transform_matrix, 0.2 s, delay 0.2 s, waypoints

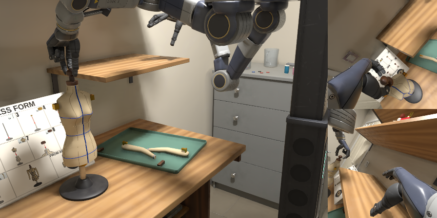R 484 -97 465, 38 55 -74, 57 49 66, 96, tips 15 -12 123, 21 106 124, 4 106 125, -13 107 122, -28 104 102. L 499 393 395, 0 0 -100, -92 39 0, 38, tips 15 -20 124, 24 -73 125, 7 -73 125, -10 -41 63, -22 -40 58. Base. Camera -227 1043 560, 51 -81 -30, -85 -52 -3
right matrix: -0.729 0.568 0.383 0.484 0.673 0.494 0.550 -0.097 0.123 0.658 -0.743 0.465; gripper: 0.096; thumb: 0.015 -0.012 0.123; index: 0.021 0.106 0.124; middle: 0.004 0.106 0.125; ring: -0.013 0.107 0.122; little: -0.028 0.104 0.102
left matrix: -0.385 -0.923 -0.001 0.499 -0.923 0.385 0.000 0.393 0.000 0.001 -1.000 0.395; gripper: 0.038; thumb: 0.015 -0.020 0.124; index: 0.024 -0.073 0.125; middle: 0.007 -0.073 0.125; ring: -0.010 -0.041 0.063; little: -0.022 -0.040 0.058
base: 0.000 0.000 0.000

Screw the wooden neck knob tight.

right matrix: -0.727 0.570 0.383 0.484 0.676 0.494 0.547 -0.097 0.123 0.657 -0.744 0.465
left matrix: 0.288 -0.958 -0.007 0.499 -0.958 -0.288 -0.002 0.393 0.000 0.007 -1.000 0.395; index: 0.023 -0.074 0.125; ring: -0.010 -0.041 0.065; little: -0.021 -0.040 0.059
